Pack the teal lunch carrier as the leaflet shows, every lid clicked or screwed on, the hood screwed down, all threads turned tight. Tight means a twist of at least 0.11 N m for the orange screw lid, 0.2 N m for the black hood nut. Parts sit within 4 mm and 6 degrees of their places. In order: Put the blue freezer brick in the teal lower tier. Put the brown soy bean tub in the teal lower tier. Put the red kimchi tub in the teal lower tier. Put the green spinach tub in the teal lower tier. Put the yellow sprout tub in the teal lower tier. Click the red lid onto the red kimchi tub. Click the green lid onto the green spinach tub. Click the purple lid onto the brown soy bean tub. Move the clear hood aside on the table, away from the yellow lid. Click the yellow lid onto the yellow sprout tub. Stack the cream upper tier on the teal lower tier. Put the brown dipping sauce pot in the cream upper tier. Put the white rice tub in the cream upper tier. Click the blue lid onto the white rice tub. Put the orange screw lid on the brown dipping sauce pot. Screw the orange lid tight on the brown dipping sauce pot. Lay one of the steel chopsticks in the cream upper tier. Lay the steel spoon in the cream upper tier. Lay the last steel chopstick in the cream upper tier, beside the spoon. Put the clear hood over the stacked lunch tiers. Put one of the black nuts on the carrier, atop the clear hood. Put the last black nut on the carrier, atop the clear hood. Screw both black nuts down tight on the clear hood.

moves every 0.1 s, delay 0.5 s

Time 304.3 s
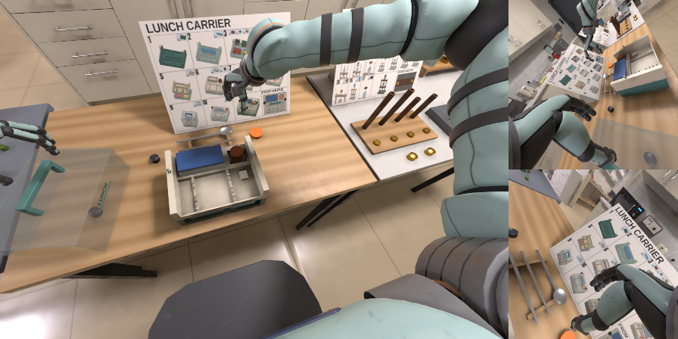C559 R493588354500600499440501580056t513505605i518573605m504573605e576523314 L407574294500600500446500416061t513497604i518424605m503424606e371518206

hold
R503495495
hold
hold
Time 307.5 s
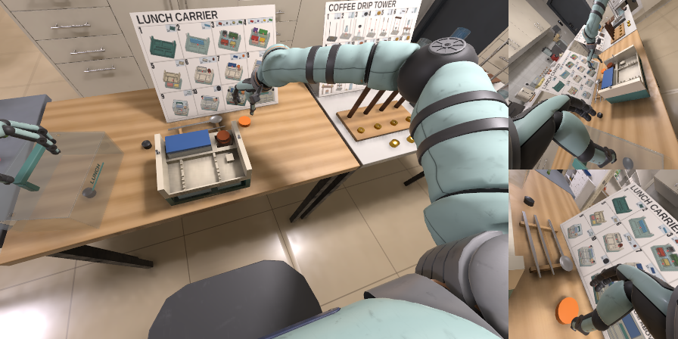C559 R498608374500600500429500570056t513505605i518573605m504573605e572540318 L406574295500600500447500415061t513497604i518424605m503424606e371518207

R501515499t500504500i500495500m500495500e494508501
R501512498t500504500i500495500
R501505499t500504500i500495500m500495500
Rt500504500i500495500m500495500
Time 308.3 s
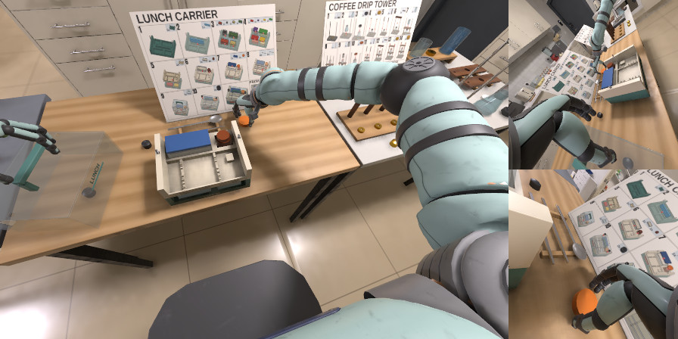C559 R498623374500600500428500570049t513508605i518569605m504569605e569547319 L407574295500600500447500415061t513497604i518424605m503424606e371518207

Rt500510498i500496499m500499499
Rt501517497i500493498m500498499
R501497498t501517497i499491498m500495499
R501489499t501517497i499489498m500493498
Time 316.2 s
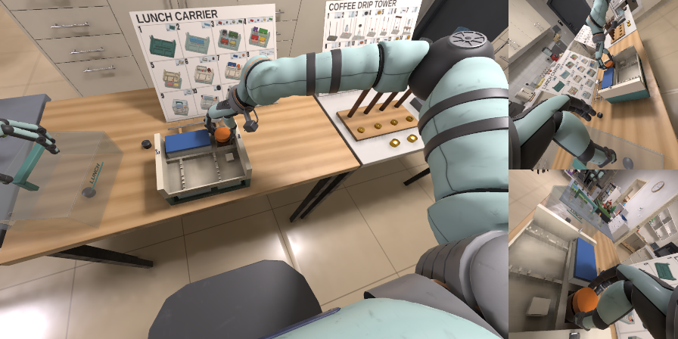C559 R483601339499600500404499529040t513510605i518563605m503563605e575537317 L407574295500600500447500415061t513497604i518424605m503424606e371518207

R500501499
R500504499500503500500
R501504499500519499500
R501504499500537499500
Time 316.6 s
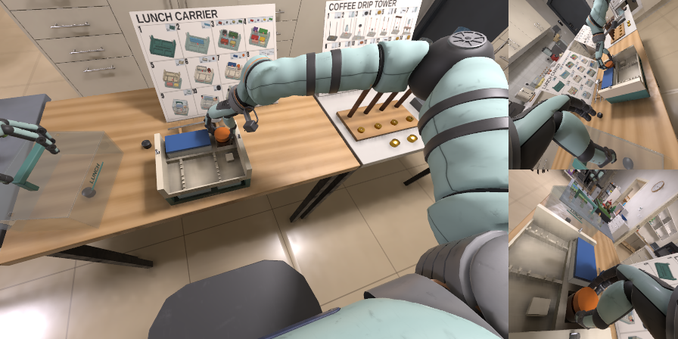C559 R483601339500600500404500529037t513514604i518563605m503564605e575537317 L407574295500600500447500415061t513497604i518424605m503424606e371518207

R501504500500545500500
R501503500500546500500
R501503500500547500500
R501503500500547500500e463495504
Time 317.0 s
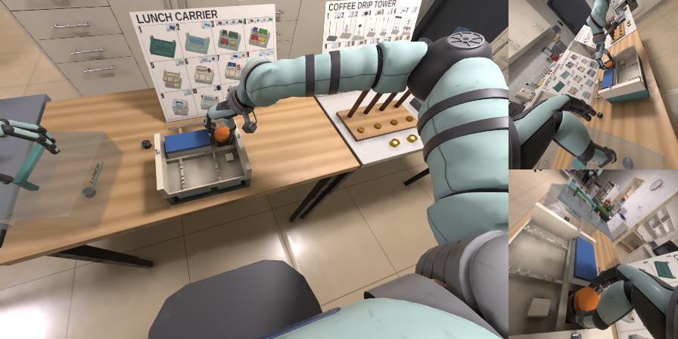C559 R483602339500600500406500535036t512514604i518562605m503563605e574538318 L406574295500600500447500415061t513497604i518424605m503424606e370518207

R501503500500547500500
R501503500500543499500
R502503500500527499500
hold
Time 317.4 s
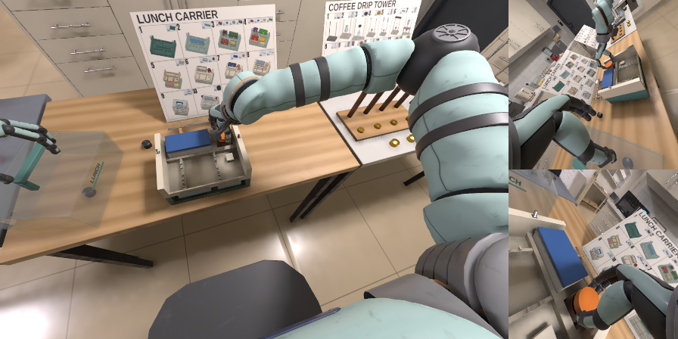C559 R483602339500600500447500585036t512514604i518562605m504563605e568536319 L406574295500600500447500415061t513497604i518424605m503424606e371518208

R502502499
R502502499500501500500
Rt504524494m500492498
hold
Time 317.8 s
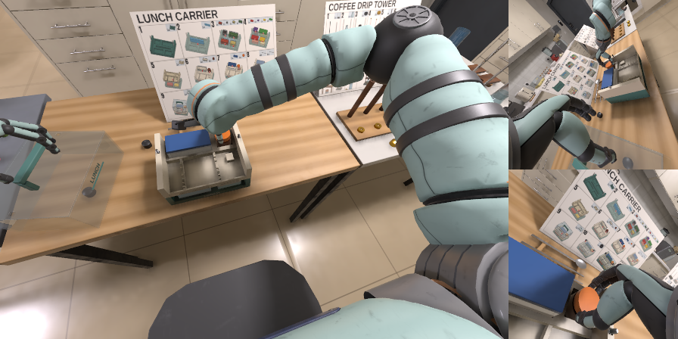C559 R483602340499600500509500600036t512513604i518562605m504563605e553532320 L407574295500600500447500415061t513497604i518424605m503424606e371518208

hold
R501501499
R501499499t502518497i499489498m500494499
Rt501506500i500496500m500498500
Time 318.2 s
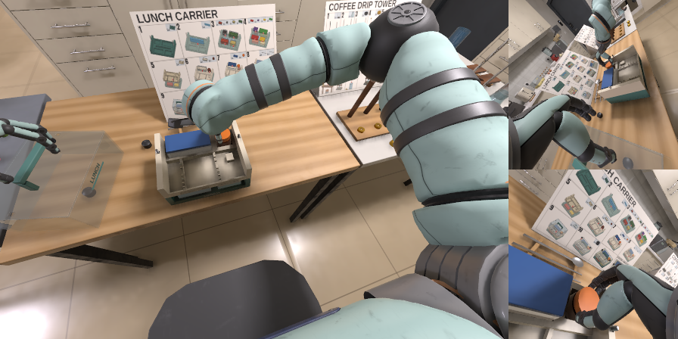C559 R483602340499600500513500599036t512513604i518562605m504563605e550531320 L407574295500600500447500415061t513497604i518424605m503424606e371518208

R501499499t500499500i500501500m500501500
Rt500499500i500501500
Rt500499500i500502500m500502500
Rt500498500i500502500m500502500
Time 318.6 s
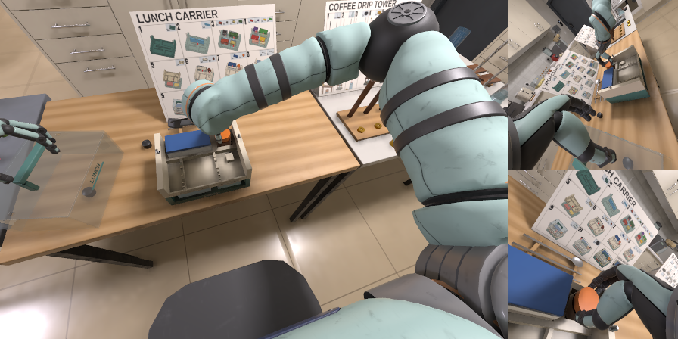C559 R483602339500600500513500599036t513514604i518562605m503563605e550531320 L407574295500600500447500415061t513497604i518424605m503424606e371518208

Rt500495500i500505500m500506500
Rt500496500i500505500m501505500
Rt500498500
hold
R501499500500497500500
R502498499500480500500
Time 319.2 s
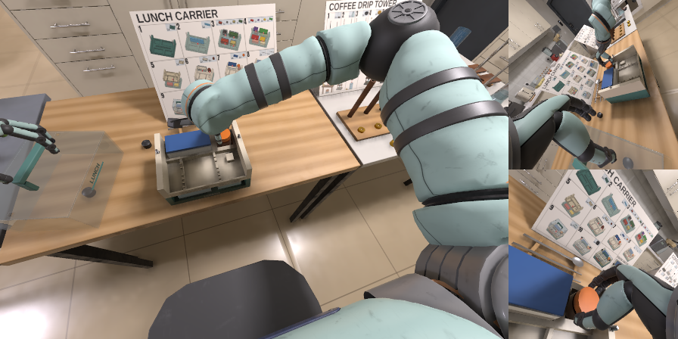C559 R483602339500600500513500599043t513510604i518566605m503566605e550531319 L407573295500600500447500415061t513497604i518424605m503424606e371518207

R503497498500463500500e535510501
R503498498500456500500
R502499498500454501500
R502499498500453501500
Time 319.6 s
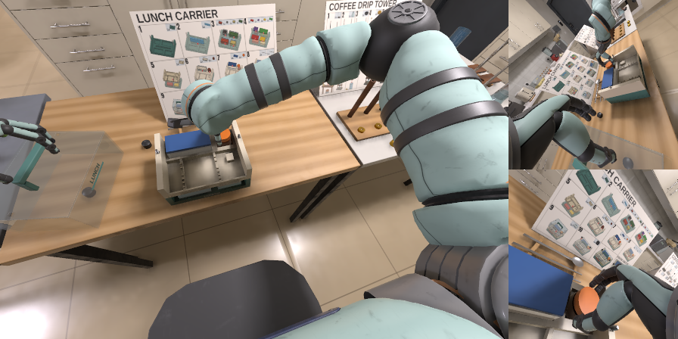C559 R483602339500600500513500599050t512507604i518570605m504570605e550531319 L407573295500600500447500415061t513497604i518424605m503424606e371518207

R501499499500453501500e527503495
R501499499500453501500
R501498499500457501500t500504500i500497500m500497500
R501497500500474502500t500506500i500495500m500495500
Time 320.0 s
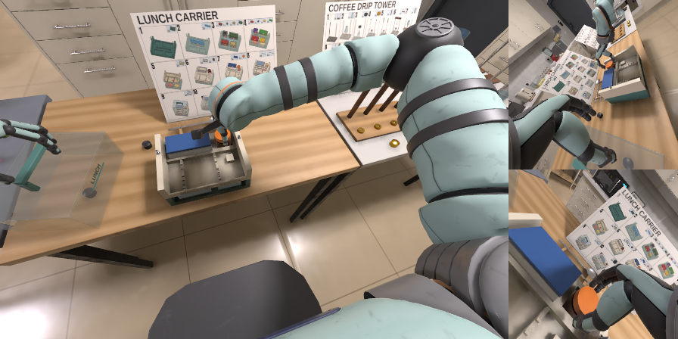C559 R483602339501600500460501591050t512507604i518570605m504570605e562535320 L407574295500600500447500415061t513497604i518424605m503424606e371518208

R501497500500491502500i500495500
Rt500505500i500495500m500495500
Rt500501500i500495500m500495500
Rt500499500i499500500m500501500
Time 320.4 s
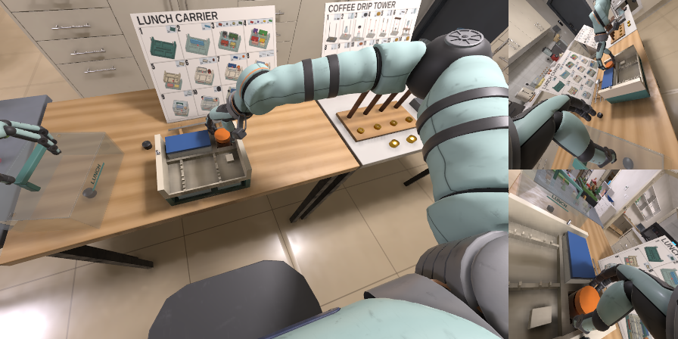C559 R483602339501600500410501543050t512508604i518570605m504570605e573537318 L406574295500600500447500415061t513497604i518424605m503424606e371518208

R500499499t501509499i500495500m500499500
Rt501519497i500490498m500496499
R501499499t502525494i500485497m500493498
R501501499t502523495m500493498
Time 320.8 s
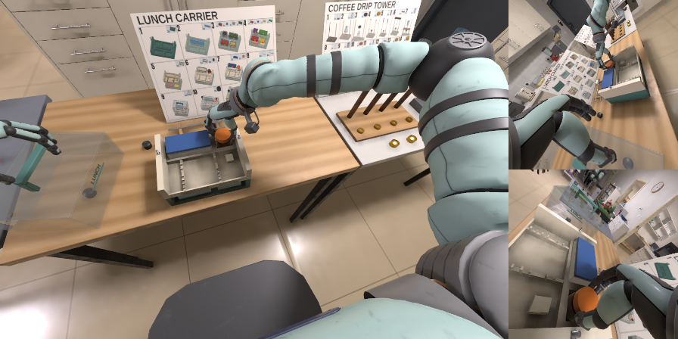C559 R483602339499600500404499529040t513512605i518565605m504565605e575537317 L406574295500600500447500415061t513497604i518424605m503424606e371518208

R501504499500503500500t502524494i499484496m500491498
R501504499500519499500
R501504499499537499500
R501504500499545500500
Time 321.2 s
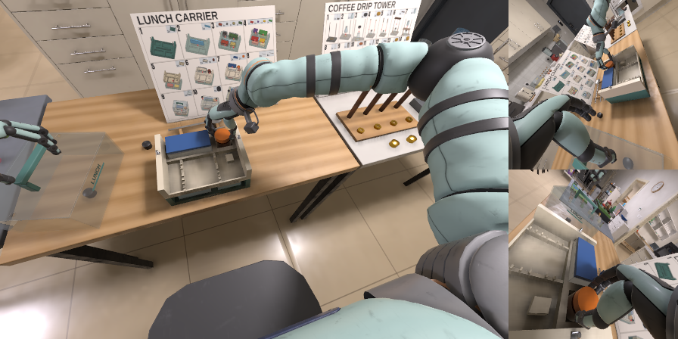C559 R483602339499600500404499529038t512514604i518564605m504564605e575537317 L406574295500600500447500415061t513497604i518424605m503424606e371518208

R501503500500547500500
R501503500501547500500
R501503500500546500500
R502503500500547499500e457491502
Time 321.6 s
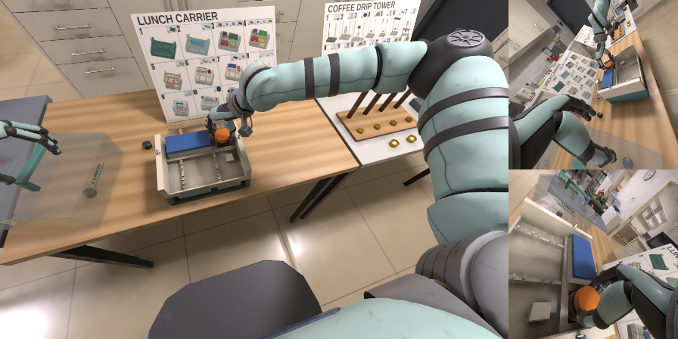C559 R483603339500600500412500547037t512515604i518564605m503564605e574537318 L406574295500600500447500415061t513497604i518424605m503424606e370518208

R502503500500544499500
R501502500501527499500
hold
hold
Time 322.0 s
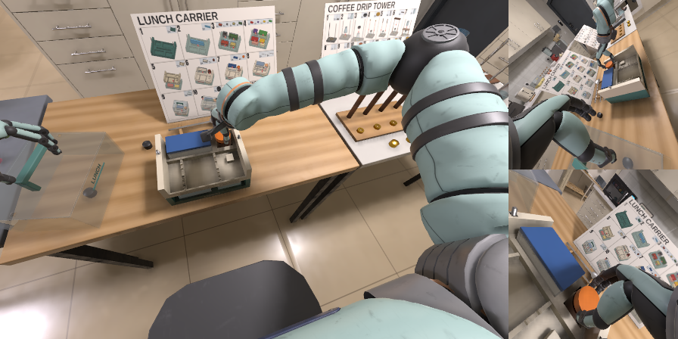C559 R483603339499600500464500593037t512514604i518564605m503564605e566536320 L406574295500600500447500415061t513497604i518424605m503424606e371518208

hold
R502501500
R502499500t503518496i499488498m500494499
R502499500t501506500i500496500m500498500
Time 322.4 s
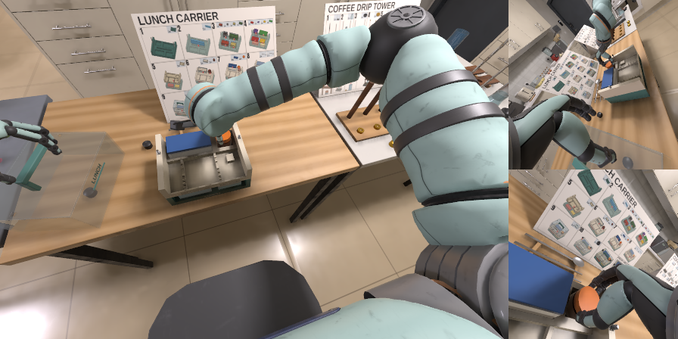C559 R483603340500600500513500599037t512514604i518563605m503563605e551532320 L407574296500600500447500415061t513497604i518424605m503424606e371518208

Rt500499500i500501500m500501500
Rt499499500i500501500
Rt499499500i500502500m500502500
Rt499499500i500502500m500503500
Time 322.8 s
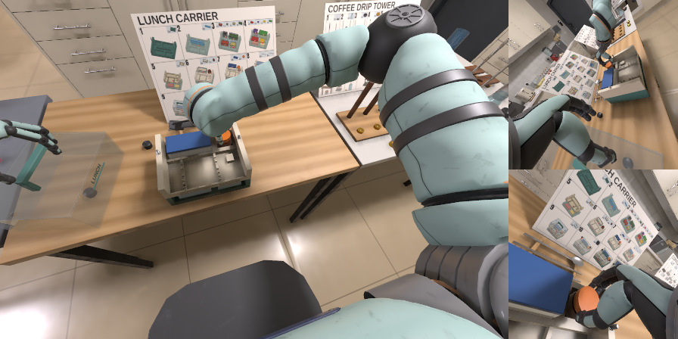C559 R483603340500600500513500599037t512514604i518563605m503563605e550532320 L407574295500600500447500415061t513497604i518424605m503424606e371518208

Rt500495500i500505500m500506500
hold
R501498499t501497500
Rt501500500
R501498499500497500500
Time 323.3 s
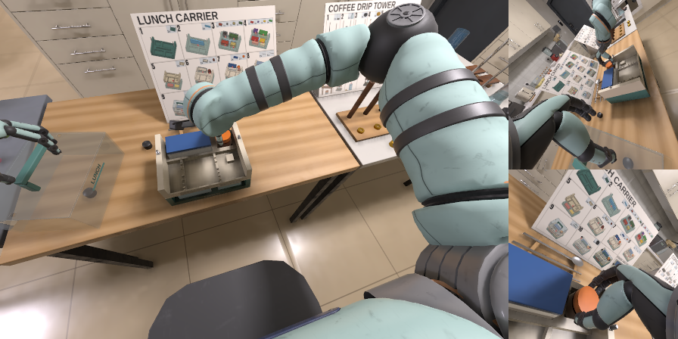C559 R483603339500600500513500599041t512511605i518565605m503565605e550532320 L407574295500600500447500415061t513497604i518424605m503424606e371518208

R501498499500481500500
R500498499500463501500
R501498499500455501500
R502499498500454500500e538510498
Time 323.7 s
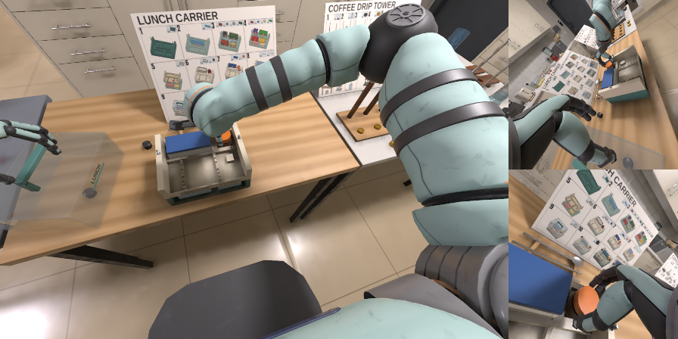C559 R483603339500600500513500599050t512507605i518570605m503570605e550532319 L407574295500600500447500415061t513497604i518424605m503424606e371518208

R502499498500454500500
R501499498500453501500
R501498499500453501500
R502498500500457501500t500503500i500497500m500497500
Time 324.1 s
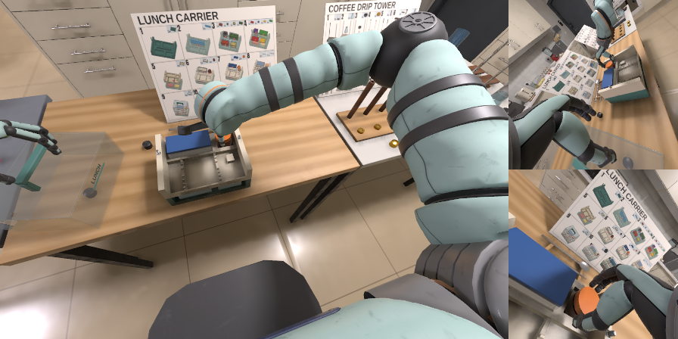C559 R483602339500600500484500599050t513508605i518570605m503571605e558534320 L407574295501600500447500415061t513497604i518424605m503424606e371518208

R501498500500474502500t500505500i500494500m500495500
R500498500500491502500t500505500
Rt500505500i500495500m500495500
Rt500504500i500495500m500495500
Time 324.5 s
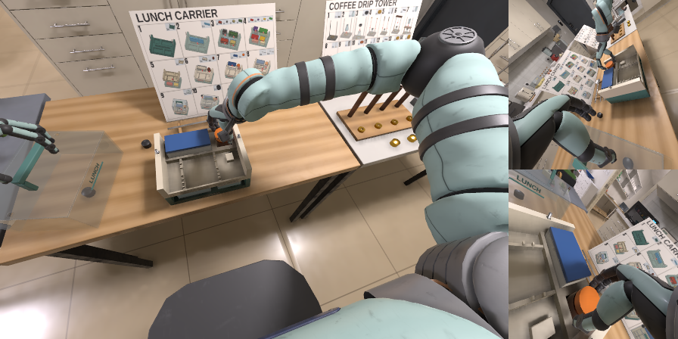C559 R483602338501600500424501565050t513508605i518570605m503571605e572537318 L407573295500600500447500415061t513497604i518424605m503424606e371518207

Rt500499500i500501500m500498500
Rt500508499i499496500
Rt501518497i499491498m501496499
Rt502525494i499485497m501493498
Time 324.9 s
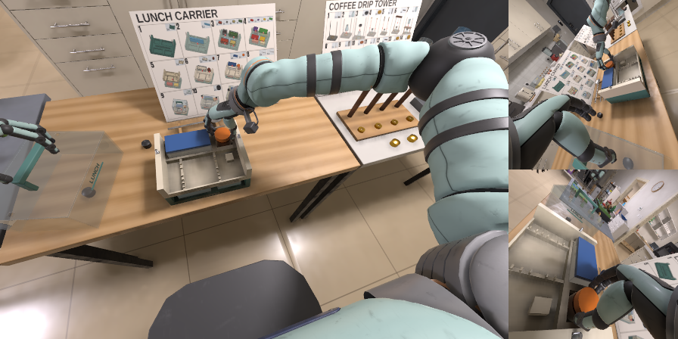C559 R483602338499600501404499529042t513512605i518566605m503567605e575537317 L407573295500600500447500415061t513497604i518424605m503424606e371518207

R501501499t502522495
R501503499500503499500t502524494i500484496m500490497
R501504499499519499500m500491498
R501504499499537499500
R502504499500545500500
R501503500500547500500
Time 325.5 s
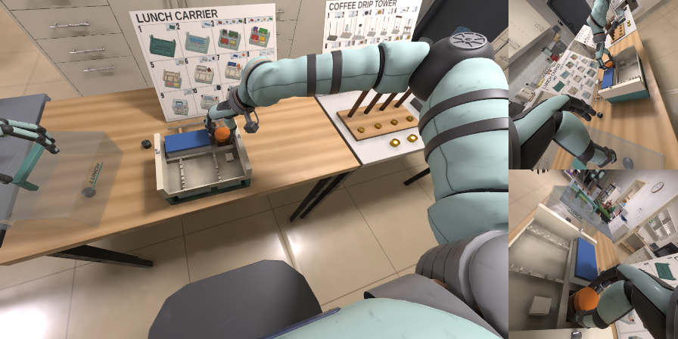C559 R483602338499600500404499529037t513514604i518563605m503565605e575538317 L407573295500600500447500415061t513497604i518424605m503424606e371518207

R501503501500547500500
R501503500500547500500
R502503500500547499500e458491502
R502503500501543499500
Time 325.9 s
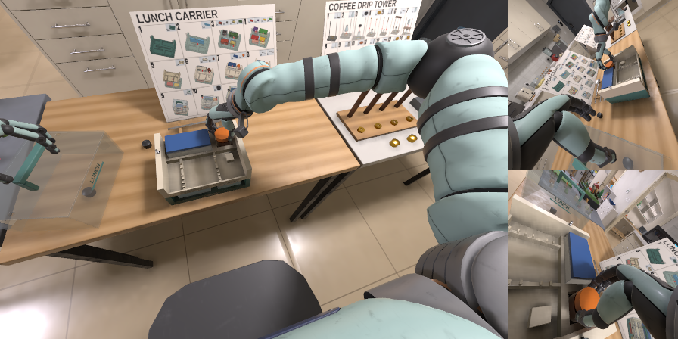C559 R483602339500600500416501555036t512515604i518563605m503564605e573536318 L407574295500600500447500415061t513497604i518424605m503424606e371518208

R502502499501527499500
hold
hold
hold
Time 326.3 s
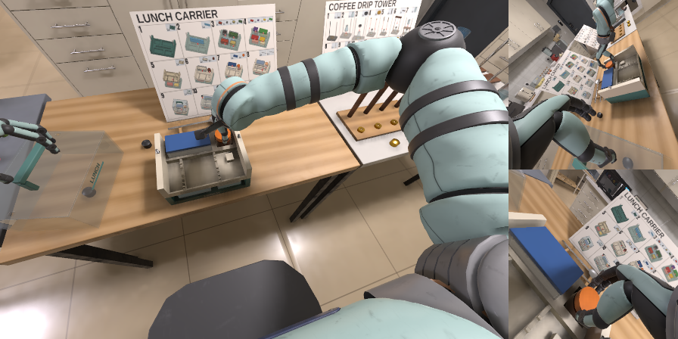C559 R483602339499600499472500596036t513515604i519563605m503564605e562535320 L407574295500600500447500415061t513497604i518424605m503424606e371518208

R502501499
R502499499t502518496i499489498m500493499
R502499499t501506500i499496500m500498500
Rt500499500i500501500m500501500
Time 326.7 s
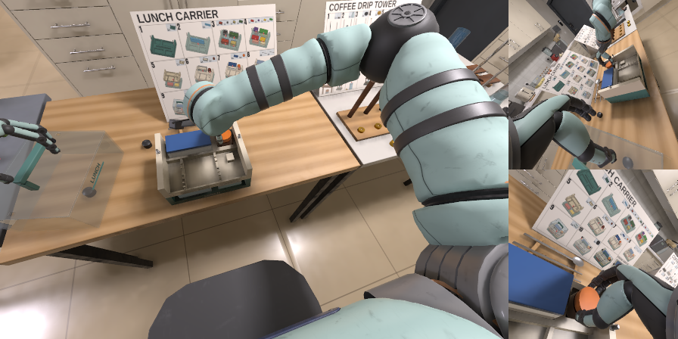C559 R483602339500600500513500599036t513514604i519563605m503564605e551532320 L407574295500600500447500415061t513497604i518424605m503424606e371518208

Rt500499500i500501500m500501500
Rt500499500i500502500m500502500
R501499499t500498500i500502500m500502500
Rt500494500i500505500m500506500
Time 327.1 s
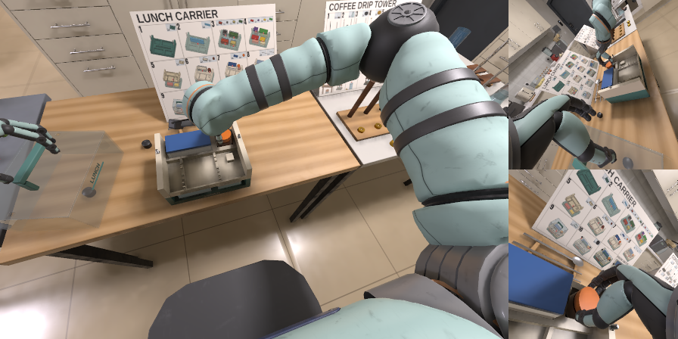C559 R483602339500600500513500599036t513514604i519563605m503564605e550531320 L407574295500600500447500415061t513497604i518424605m503424606e371518208

Rt500495500i500505500m500505500
Rt500497500i499504500m500502500
hold
R501499499500497500500
R501498499500481500500t500501500
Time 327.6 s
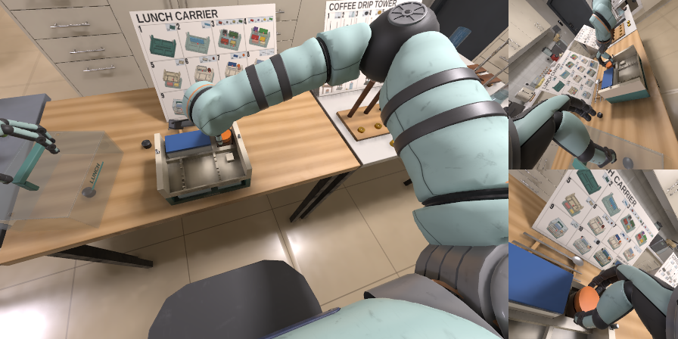C559 R483602339500600500513500599043t513511605i519566605m503567605e550531319 L407573295500600500447500415061t513497604i518424605m503424606e371518207

R501498499500463500500
R502498499500455501500e541513499
R502498499500453501500
R501498499500453501500
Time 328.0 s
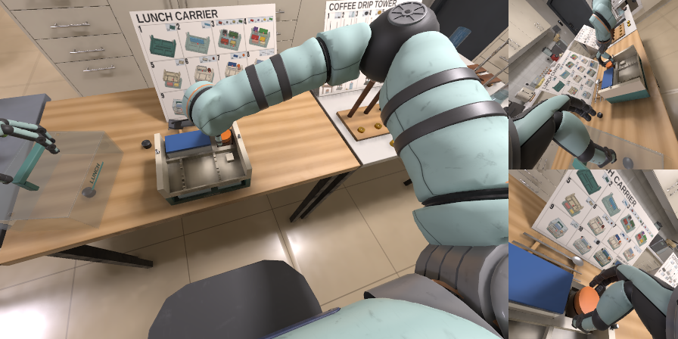C559 R483602339500600500512500599050t513507605i518571605m503570605e550531319 L407573295500600500447500415061t513497604i518424605m503424606e371518207

R501499498500454501500
R501499499500454501500
R502499500500457501500t500502500i500497500m500497500
R501497500500473502500t500505500i500495500m500495500
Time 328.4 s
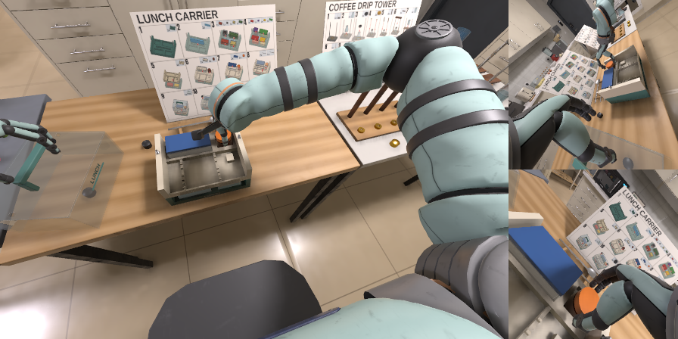C559 R483602339500600500459500591050t513508605i518571605m503570605e562536320 L407574295500600500447500415061t513497604i518424605m503424606e371518207

Ri500495500
Rt500504500i500495500m500495500
R501499499500500500500t500504500i500495500m500495500
Rt499500500i500499500m501500500
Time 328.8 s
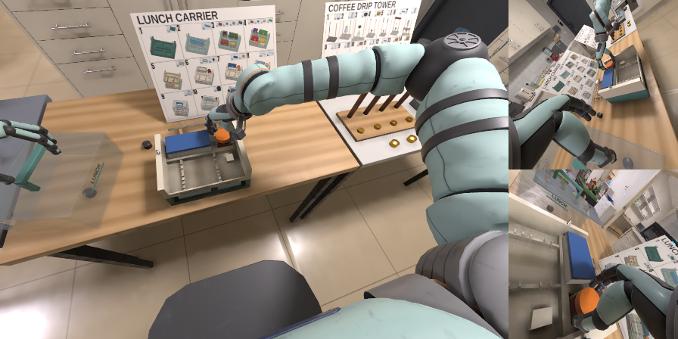C559 R483603338501600500410501544049t513508605i518571605m503570605e574538318 L406574295500600500447500415061t513497604i518424605m503424606e371518208

Rt500509498i500496499m501498499
Rt501518496i500491498m500496498
Rt502524494i499486497m500492498
R500501499t501519496i499488498m500493498
R501503499500503500500t501514498i499491499m500494499
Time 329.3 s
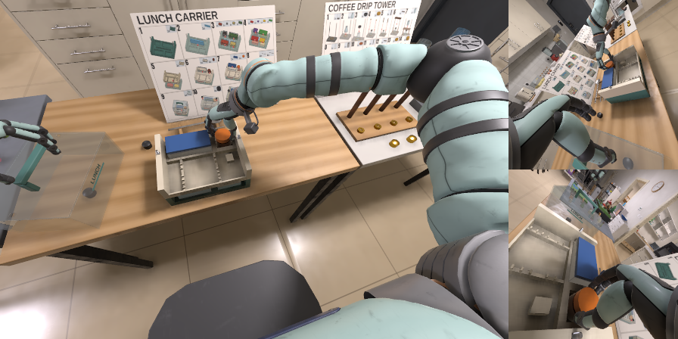C559 R483602339500600500404499529040t513512605i518565605m503564605e575538317 L406574295500600500447500415061t513497604i518424605m503424606e371518208

R501504499500519499500t501515498i500490499
R501504499499537499500t501518497i500489498m501493499
R501504500500545500500t502520496i500487498
R501503501500547500500t503521495i499487497m501492498
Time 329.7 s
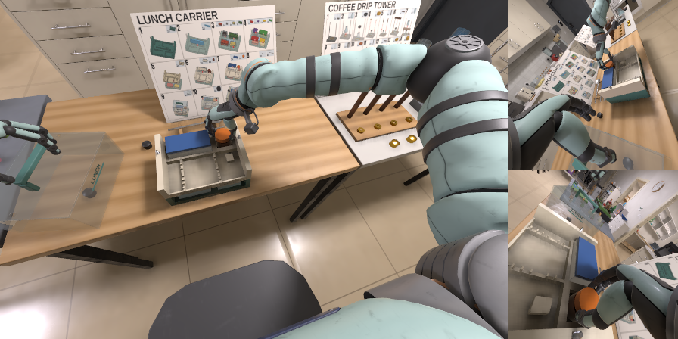C559 R483602339500600500404500529037t513515604i518564605m503565605e575538317 L406574295500600500447500415061t513497604i518424605m503424606e371518207

R502503501500547500500
R502503500500547500500e463494504
R502503500500547499500
R502503500501543499500
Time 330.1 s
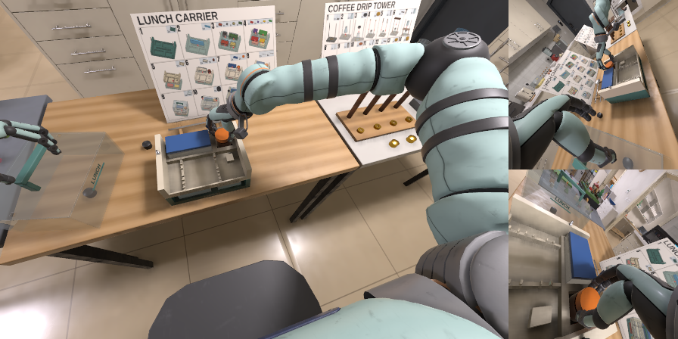C559 R483603339500600500416500555037t512515604i518563605m503565605e573537318 L406574295500600500447500415061t513497604i518424605m503424606e371518208

R502502499501527499500
hold
hold
hold
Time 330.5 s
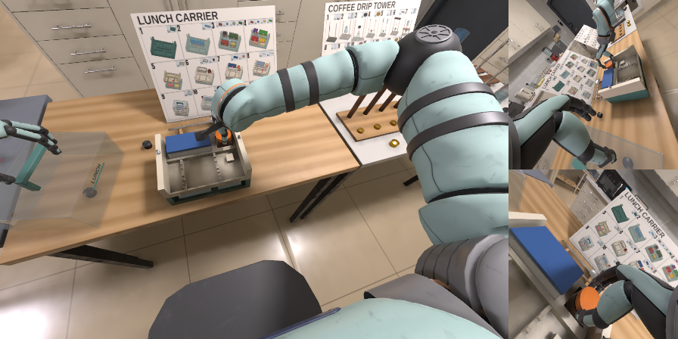C559 R483603339499600499472500596036t513515604i518563605m503565604e562536320 L406574295500600500447500415061t513497604i518424605m503424606e371518208

R502500499
R502499499t501515497i499490498m500494499
R502499499t500505500i500497500m500498500
Rt500499500i500501500m500501500
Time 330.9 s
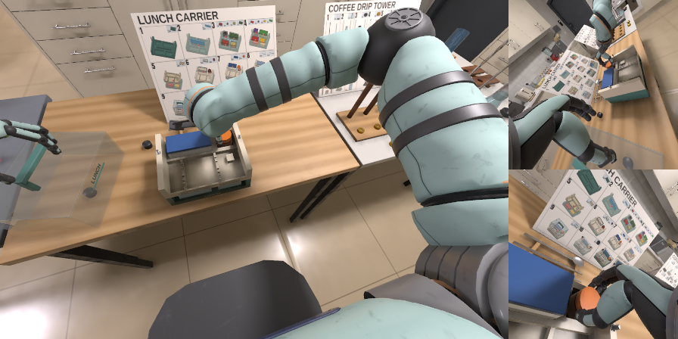C559 R483603340499600500513500599036t514515604i518563605m503565604e551533320 L407574295500600500447500415061t513497604i518424605m503424606e371518208

Rt500499500i500501500
Rt500499500i500502500m500502500
Rt500498500i500502500m500502500
Rt500494500i500505500m500505500
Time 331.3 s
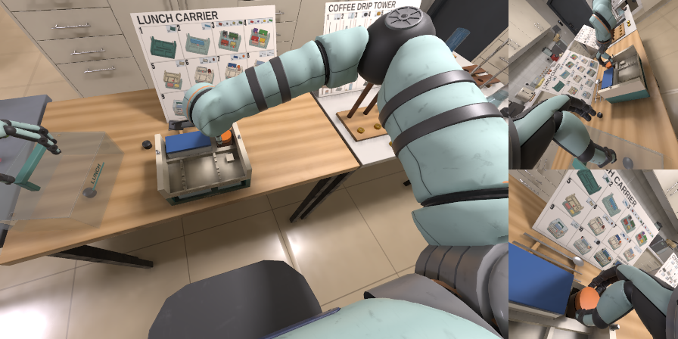C559 R483603339500600500513500599036t514515604i518564605m503565605e550532320 L407574295500600500447500415061t513497604i518424605m503424606e371518208

hold
Rt499497500i499503500m500502500
hold
R501498500500497500500
R500498500500481500500
R500498499500463500500
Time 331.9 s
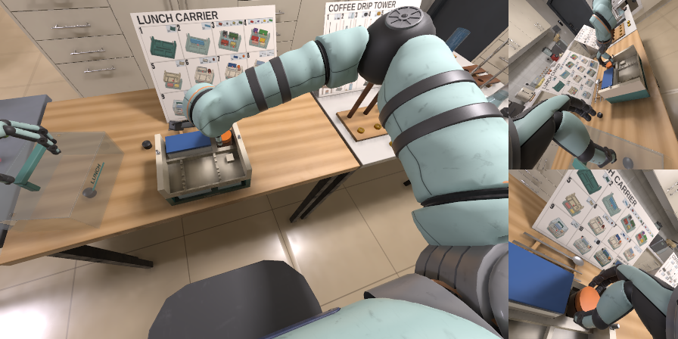C559 R483603339500600500513500599044t514511605i518568605m503569605e550532320 L407574295500600500447500415061t513497604i518424605m503424606e371518208

R501497499500455501500e540512500
R501498499500454501500
R501498499500453501500
R501498498500453501500
